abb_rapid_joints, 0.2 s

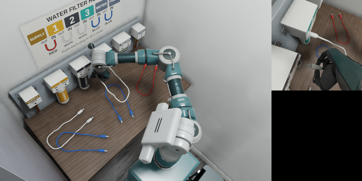R joints 105 38 -108 87 -92 82 -25, 631 -148 958, 32 44 -84, -12 -86 -50, 1, tips 14 35 106, 19 57 108, 6 45 62, -10 43 56, -22 42 51. Torso joints 641. Base. Camera 29 258 1916, 34 -45 -83, -71 -70 9
MoveAbsJ [105.3,37.6,-107.7,87.3,-92.2,82.4,-24.9], vmax, fine, tool0;
g_MoveTo 1.2;
Set_thumb [14.5,34.8,105.7];
Set_index [19.1,56.7,107.8];
Set_middle [6.4,45.3,62.4];
Set_ring [-10.0,43.4,55.7];
Set_little [-21.8,41.6,50.9];
Set_torso [641.3];
Set_base [0.0,0.0,0.0];

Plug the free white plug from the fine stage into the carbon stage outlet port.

MoveAbsJ [104.7,34.6,-107.4,81.5,-89.0,85.5,-26.8], vmax, fine, tool0;
g_MoveTo 0.0;
Set_thumb [16.4,41.8,102.4];
Set_index [19.9,48.7,103.2];
Set_middle [6.5,45.3,62.3];
Set_ring [-10.4,42.8,55.6];
Set_little [-21.2,41.2,51.3];
